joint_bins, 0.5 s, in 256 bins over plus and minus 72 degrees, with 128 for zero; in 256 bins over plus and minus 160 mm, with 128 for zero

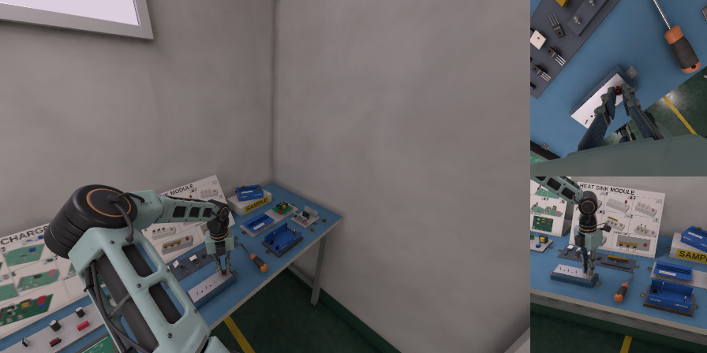R joints -1 54 -61 107 59 56 138, 378 -327 912, 0 0 -100, -71 -70 0, 14. Torso joints 399. Base. Camera -34 56 1569, 46 -78 -42, -86 -50 0

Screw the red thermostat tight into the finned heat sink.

128 128 128 128 128 128 124 54 128 128 128 128
